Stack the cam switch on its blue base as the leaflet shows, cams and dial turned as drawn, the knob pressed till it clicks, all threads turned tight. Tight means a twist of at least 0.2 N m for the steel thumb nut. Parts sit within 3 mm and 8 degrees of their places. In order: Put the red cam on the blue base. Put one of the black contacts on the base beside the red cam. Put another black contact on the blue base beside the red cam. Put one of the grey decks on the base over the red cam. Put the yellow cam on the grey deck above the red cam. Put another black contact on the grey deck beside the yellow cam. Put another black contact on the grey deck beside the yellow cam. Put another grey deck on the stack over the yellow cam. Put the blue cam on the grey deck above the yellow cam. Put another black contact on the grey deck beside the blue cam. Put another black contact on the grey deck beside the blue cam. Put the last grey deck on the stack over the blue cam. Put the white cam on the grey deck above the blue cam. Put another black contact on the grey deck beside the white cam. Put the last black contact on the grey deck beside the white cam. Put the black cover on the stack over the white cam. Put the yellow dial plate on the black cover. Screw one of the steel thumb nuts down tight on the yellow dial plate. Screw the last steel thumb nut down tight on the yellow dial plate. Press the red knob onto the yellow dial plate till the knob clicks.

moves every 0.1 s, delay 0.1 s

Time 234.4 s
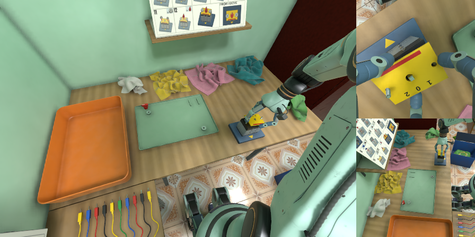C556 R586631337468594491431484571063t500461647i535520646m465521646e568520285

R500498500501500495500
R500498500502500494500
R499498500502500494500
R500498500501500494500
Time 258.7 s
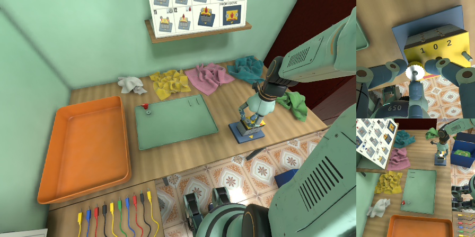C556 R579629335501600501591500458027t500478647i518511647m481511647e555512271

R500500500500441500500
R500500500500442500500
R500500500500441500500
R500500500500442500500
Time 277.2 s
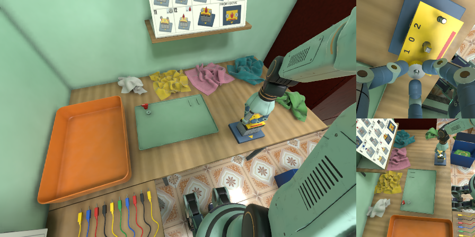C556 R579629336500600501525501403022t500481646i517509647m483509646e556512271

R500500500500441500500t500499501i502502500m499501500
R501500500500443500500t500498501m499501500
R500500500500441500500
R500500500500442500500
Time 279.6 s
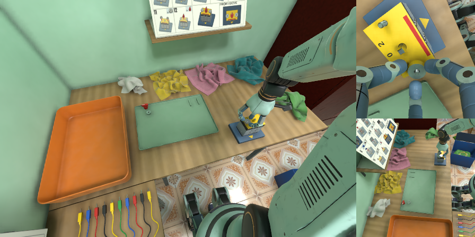C556 R579630335501600501435501424026t500479647i518511647m482510646e556513272

R500501500500492500500t500502500i498499500m502499500
R500500500501503500500t500501499i496497498m504498498
R501501500501508500500t500505497i492495495m508496496
R501501500500526500500
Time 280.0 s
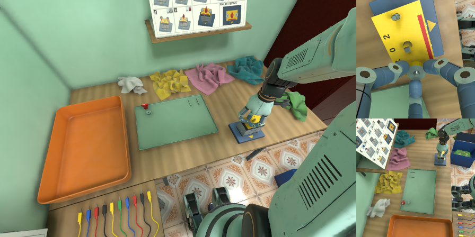C556 R579630335500600501446501416021t500482646i517510647m484509647e556513272

R500500500500544500500t500503498m507496496
R500500500500553500500t500503498i493497497
R500500500500553500500
R500500501500554500500i492498497
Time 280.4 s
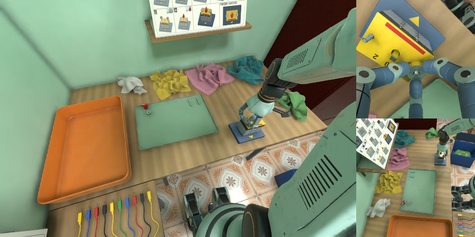C556 R579631335501600501406501467020t500483645i517508646m485509646e556513272

R500500500500554501500
R500500500500553501500
R500500500499553500500
R500500501499554500500i491499497m505496498
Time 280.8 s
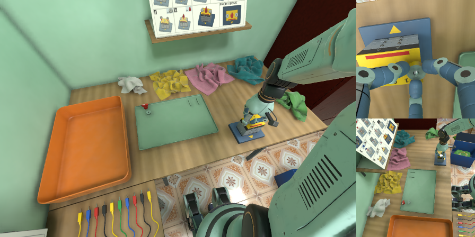C556 R579631335500600501411500546020t500483645i517508646m485509645e556513272

R500500501500554500500
R500500500500554500500
R500500500500555500500
R500500501500554500500
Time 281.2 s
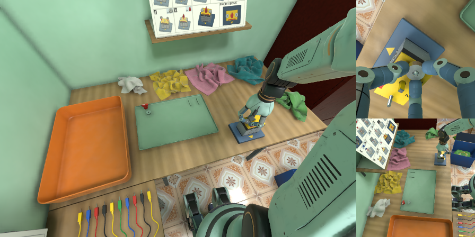C556 R579631335500600501473500596019t500482646i516509646m485508646e556513272

R500500501500554500500
R500500501500554500500
R500500500500554500500t500506498i494498497m504496497
R500500500500555500500
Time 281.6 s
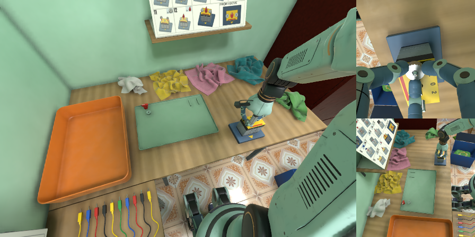C556 R579631335501600500552499585019t500481646i515509646m485508646e556513272

R500500501500555500500
R500500501501554500500
R500500501501550500500
R500501500500532500500t500504498i496501499m502495498
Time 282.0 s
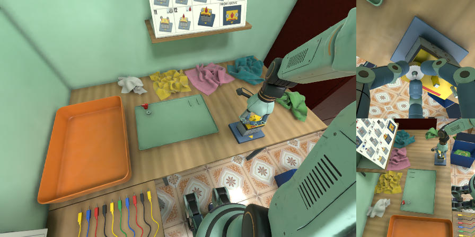C556 R579630335501600501598499521018t500482646i515507645m485509645e556513272

R500501500500511500500i499500500m501493498
Rt500505498m501493499
hold
Rt500504499m501496499
R500499501500497500500t500501500m500498500
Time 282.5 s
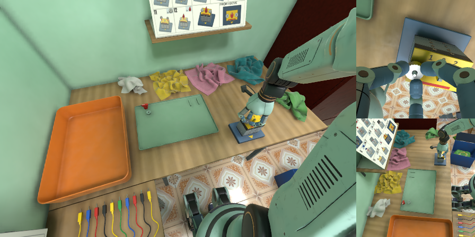C556 R579630335501600501600499502017t500482646i514508645m486509645e556513272

R500496501500490500500t500499500i501501500m499501500
R500497500500473500500
R500499500500456500500t500498500i502501500
R500500500500448500500t500498500i503502501m498501501
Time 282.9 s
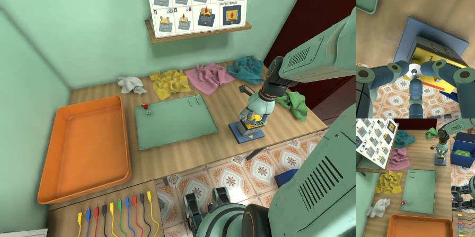C556 R579629335501600501598499522019t500482646i514508645m485509645e556512271

R500500500500447500500t500498500i503502501m497501501
R500500500500447500500i503502501
R500500500500447500500t500499501i502501501
R500500500500446500500m498500501
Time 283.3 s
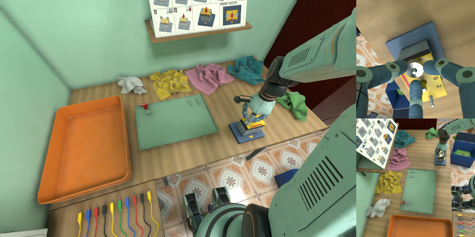C556 R579629335500600501554499584024t500479646i517510646m483511646e556512271

R500500500500446500500
R500500500500447500500
R500500500500447499500
R500500500500446499500
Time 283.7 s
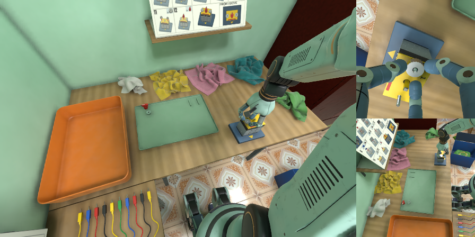C556 R579629335500600501475499597027t500479647i518511646m481511647e556512271

R499500500500447500500
R500500500500447500500
R500500500500446500500
R500500500500447500500
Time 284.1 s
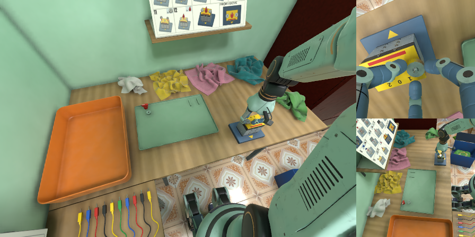C556 R579629335500600501412500548027t500479647i518511646m481511647e556512271

R500500500500447500500
R500500500500447500500
R500500500500448500500
R500500500501447500500
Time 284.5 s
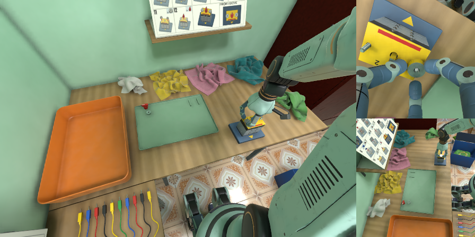C556 R579629335500600501405500470027t500479647i518511646m481511647e556512271

R500501500501451500500
R500504500500469500500
R500508500t500505500i496498500m505498500
R500506500
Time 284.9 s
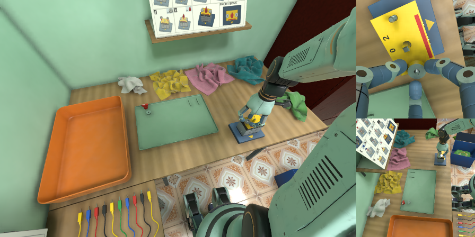C556 R579630336500600501444501417027t500479647i518511646m481511647e556513272

Rt500506500i499499500m505497500
Rt500506500i501500500m500500499
Rt500504498i494497498m506497497
Rt500508495i487493494m513493493
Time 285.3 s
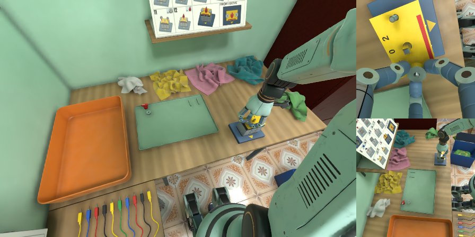C556 R579631336500600501445501417021t500484648i518510647m483510647e556513273

Rt500513492i481489489m519489489
Ri481489489m519489489
R500500500500503500500
R500500500500523500500i482490490
R500500500500544500500
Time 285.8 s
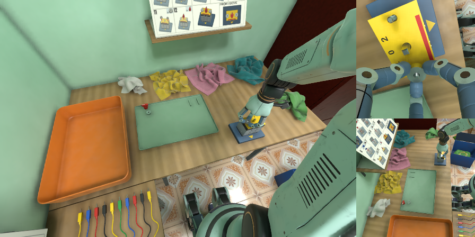C556 R579632335500600501439501421018t500485646i516509646m485510646e556513273

R500500500500553500500m516487490
R501500499500552500500i480494490
R501500499500540500500
R500500499499525500500i478497490m513486491
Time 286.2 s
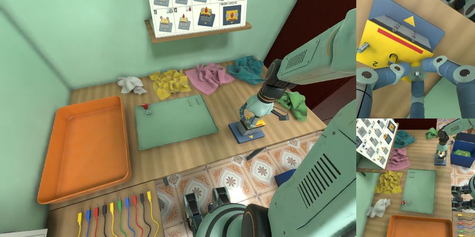C556 R579632336500600501402501483018t500485646i519506646m488511646e556513272

R500500499499517500500
R499500499500516500500
R499500499500516500500i477498490m512486492
R499500499500517500500
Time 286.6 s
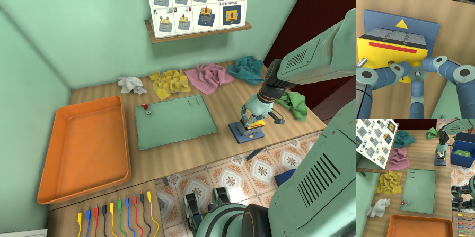C556 R579632336501600501400500510018t500484646i519506646m488510646e556513273

R499500499500516500500t501513493i476499489m511486491
R499500499500516500500
R499500499500516500500
R499500499500517500500t501514493i475501489m510486492
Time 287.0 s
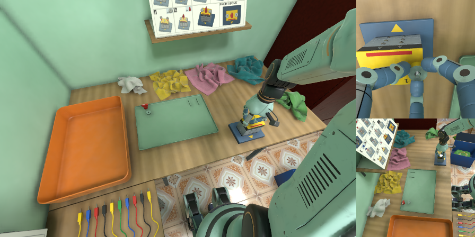C556 R579632336501600501406500534018t500484646i519506646m488509646e556513273

R499500500500516500500
R499500501500516501500t501513493m512483490
R499500502500516501500t501513493i477503490
R499500502500517500500
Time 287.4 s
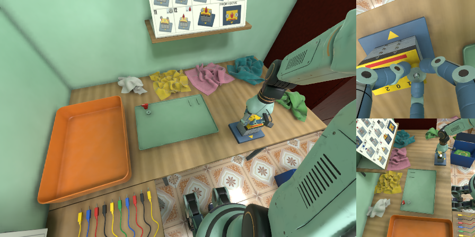C556 R579632335500600501417500555017t500485646i517504645m487511646e556513273

R500499502500517500500t501514493m511480490
R500499502500515500500
R500500502500510500500t501514493m510479490
Rt501514493
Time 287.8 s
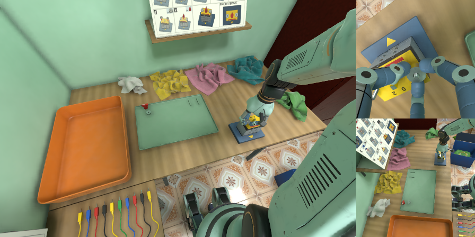C556 R579632335500600501431500572017t500484646i517504645m487511646e556513273

Rt501514493m510478490
Rt501514494i477504491
R500500502500502500500t501514494
R500500502500507500500t501514493
R500500502500513500500t501514493
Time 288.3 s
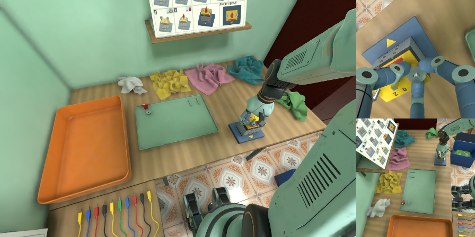C556 R579632335500600500433500575017t500484646i517504645m487511646e556513273

R500500502501517500500t501514493
R500500502501516500500t501514493
R500500502500510500500t502514493
Rt502514493
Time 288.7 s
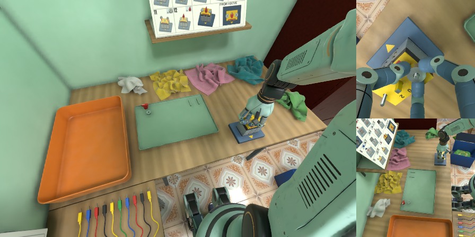C556 R579632335500600501450499587017t500484646i517503645m487512646e556513273

Rt502514493i477506491
Rt502514493
R500500502500500500500t501511494i483501493m511486492
R500500502500493500500t500504498i494501498m503494498
R500499502501487500500t500499500i501501500m499500500
R500499502501486500500t500497500i502502500m497501500
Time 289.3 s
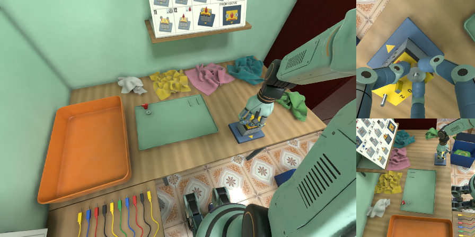C556 R579632335500600500447500585018t500484646i518502645m487512646e556513273

R500498501500489500500t500496500i503503500m495502500
R500492501m497502500
R500486500500498500500
R500484500t500499500i500503500m498499500
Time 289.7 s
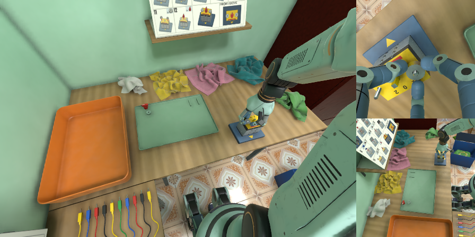C556 R579630335500600501435500576026t500479647i521505645m483514646e556513271

R500485500t500499500i499504501
R500491500t500499500i499505501m498498500
R500497500
hold
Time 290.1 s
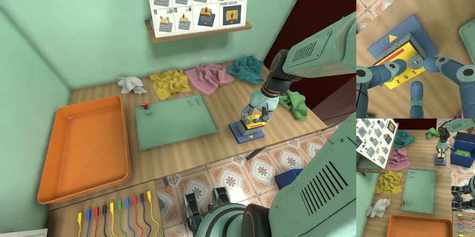C556 R579624335501600501435500576028t500478647i520509646m481512646e555511268

Ri500501500
R499500500t500497500i502503500m497501500
R491500502500497500500
R480500505500493500500t500497500i502502500
R466500509500489500500
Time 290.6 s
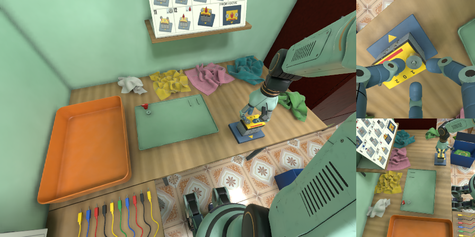C556 R577624336500600501433500575033t500475647i521512646m479512646e554511268

R455500512500485500500
R447501514500482500500
R444502514500481501500
R441505515499480501500
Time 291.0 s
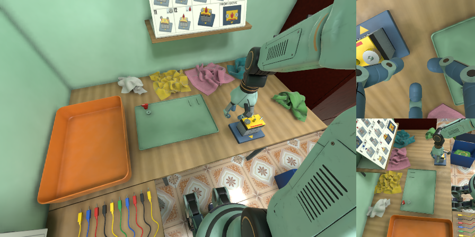C556 R559624341501600501419500559035t500474647i522513646m478513646e551512269

R442507515500480501500
R443510515500480501500
R443512515500481501500
R444514515500481501500
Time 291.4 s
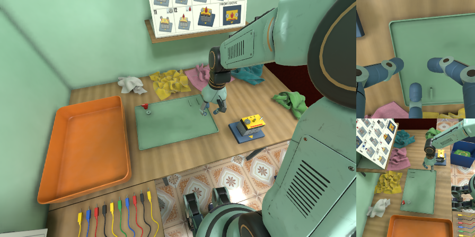C556 R533627347501600500405501532035t500474647i522513646m478513646e546515277

R443516515500480501500
R443516515500481501500
R443516514500481502500
R444516514500481502500
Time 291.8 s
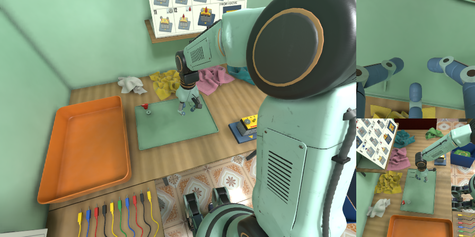C556 R508633354501600500400501503035t500474647i522513646m478513646e536523288

R443516515501480501500
R443516515501481501500
R444516515500481501500
R449515514500482501500
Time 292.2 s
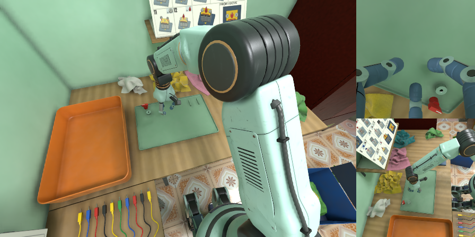C556 R483640360501600500404501474035t500474647i522513646m478513646e523534297

R454514513500484501500
R465511510501488501500
R477507506501492501500
R489503503
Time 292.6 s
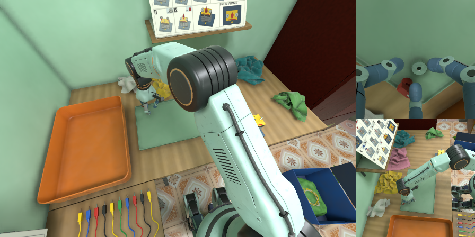C556 R463646365501600500412501452035t500474647i522513646m478513646e511548303

R497501501500499501500
hold
hold
R502508499
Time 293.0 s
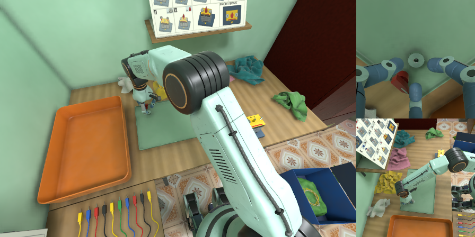C556 R460646366500600500414500449035t500474647i522513646m478513646e509550303

R503516498
R503518498
R502515499
R500508500
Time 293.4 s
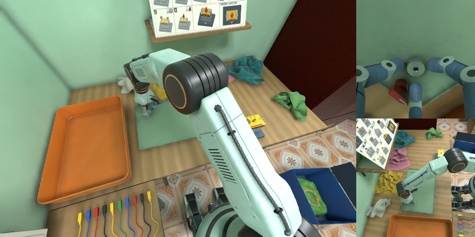C556 R461652365500600500414500449035t500474647i522513646m478513646e509551304

hold
R500500500
Rt500505500i496497500m504498500
hold
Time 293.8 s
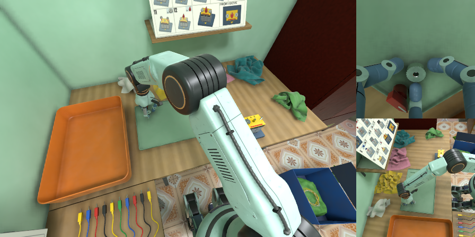C556 R461654365500600500414500449035t500474647i522513646m478513646e509552305

Rt500505500i496498500m504498500
Rt500505500i496498500m504498500
Rt500505500i496498500m504498500
Rt500505500i496497500m504498500
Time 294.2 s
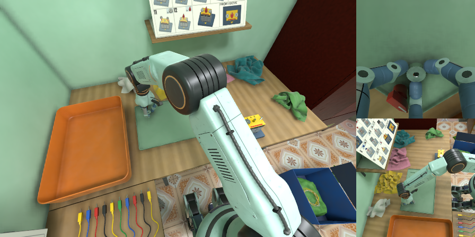C556 R461654365500600500414500449023t500481647i517510647m483510646e509552305

Rt500500499i500499500m502499500
Rt500504498i496497498m504497498
Rt500506497i492496496m507496496
hold
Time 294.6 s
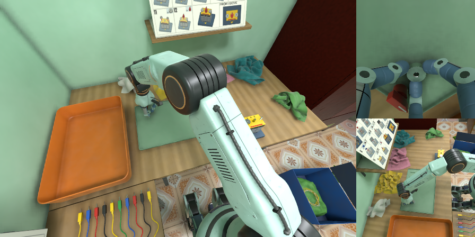C556 R461654365500600500414500449020t500482647i516509647m484509647e509552305

hold
R500492500
R502483500
R509478498
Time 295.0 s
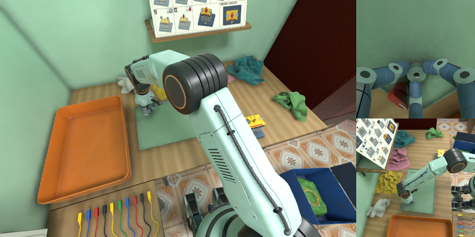C556 R461652365500600500414500449019t500483646i516509647m485509646e509551304

R519477497500499500500
R535481494500498500500
R550487491500497500500
R557489489500497500500
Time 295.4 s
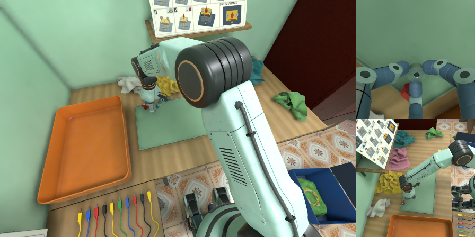C556 R473643363500600500415500447019t500483646i516509647m485509646e516542301

R558489489500497499500
R559489489499497499500
R558490489499497499500
R560490490500497499500
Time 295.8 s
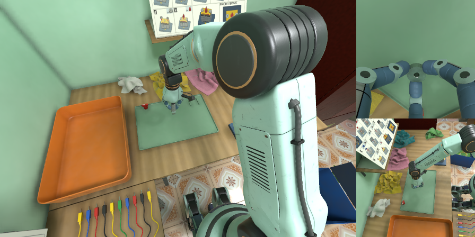C556 R499638358500600500418500443019t500483646i516509647m485509646e529529294

R559489490500496499500
R559489489499496500500
R558490489499497500500
R558490490500497499500
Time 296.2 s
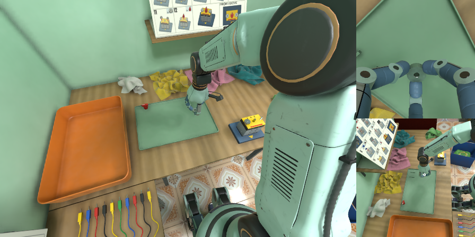C556 R525634353499600500421499439019t500483646i516509647m485509646e541521286

R560489490500497499500
R560489489499497499500
R559489489499496499500
R558490490500496499500
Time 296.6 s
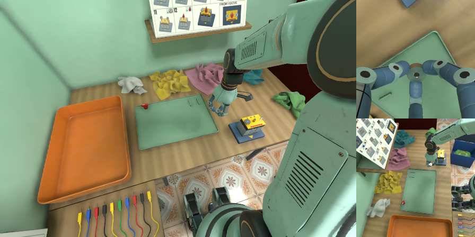C556 R551629348499600500424500435019t500483646i516509647m485509646e549516279

R558490490500497499500
R560489490500497499500
R558490490500497499500
R555491491500497499500
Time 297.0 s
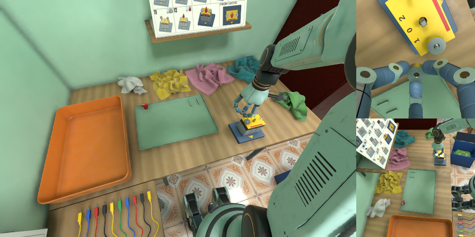C556 R577625344499600501428500431019t500483646i516509647m485509646e555514275

R549493492499497499500
R535500495
R519507497500499499500
R508507499
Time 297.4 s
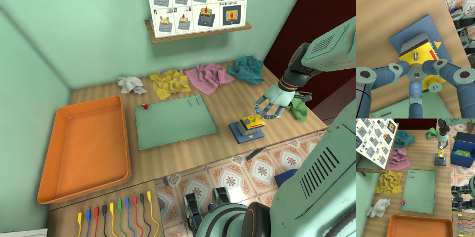C556 R595623340500600500430500429019t500483646i516509647m485509646e560514275

R502503500i493495496
R500500501500500499500
hold
R500500500
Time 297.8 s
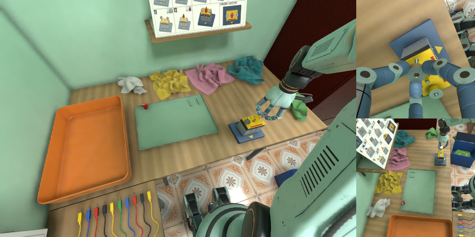C556 R596625340501600501430501428019t500483646i516509646m485509646e561515276

R499503500499500498500
R499506500499499497500
R499507500
R500506500
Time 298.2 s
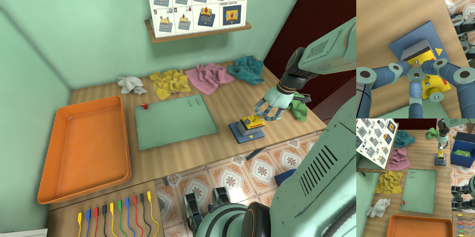C556 R596626340503600500431502428019t500483646i516509646m485509646e561515277

R500504500
hold
hold
hold
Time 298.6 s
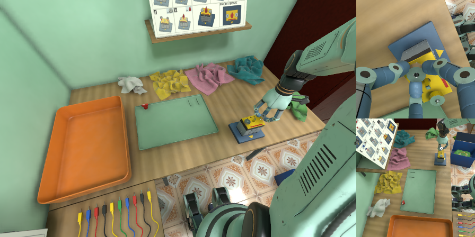C556 R596628340503600500431502428019t500483646i516509646m485509646e561515278

R500500500
R500503500
R500506500
R500507500500502500500
R500505500500508500500
